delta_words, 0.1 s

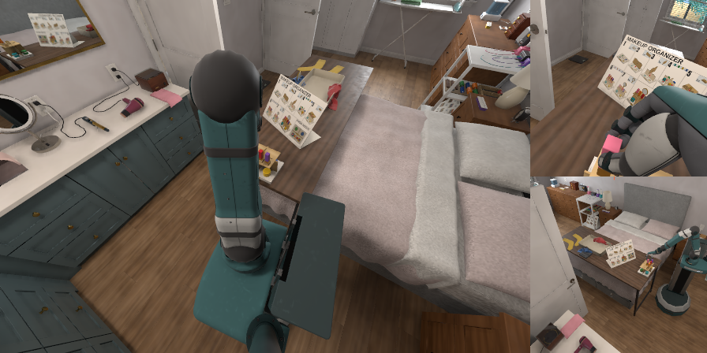R -80 559 656, -40 88 26, 54 -1 84, 15, tips 15 30 124, 22 59 126, 5 61 125. Base. Head -70 55. Camera 1648, 0 82 58, 100 0 0

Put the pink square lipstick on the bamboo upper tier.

R left 6 down 37 near 6 tipnear 1 tipleft 1 close 15t502509498i499493497m500499499 B500500500 E500500
